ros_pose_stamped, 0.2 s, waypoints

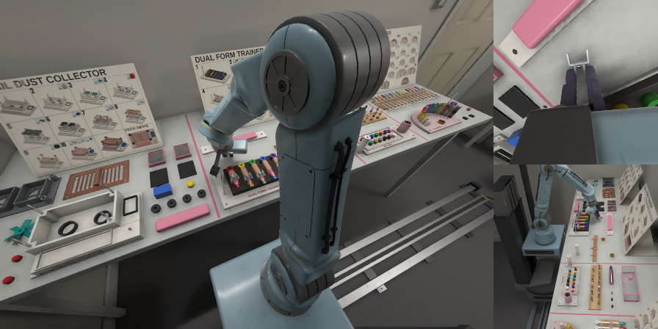R 473 45 32, 36 -16 -92, -40 -92 0, 14. Base. Camera 12 155 501, 61 -26 -75, -38 -92 0
pose: {position: {x: 0.4729, y: 0.0448, z: 0.0319}, orientation: {x: 0.959, y: -0.200, z: 0.194, w: 0.041}}
gripper: {position: 0.0137}
base: {forward: 0.0000, left: 0.0000, turn_left: 0.000}

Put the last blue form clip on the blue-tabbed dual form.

pose: {position: {x: 0.4613, y: 0.0365, z: 0.0505}, orientation: {x: 0.974, y: -0.186, z: 0.131, w: 0.026}}
gripper: {position: 0.0041}
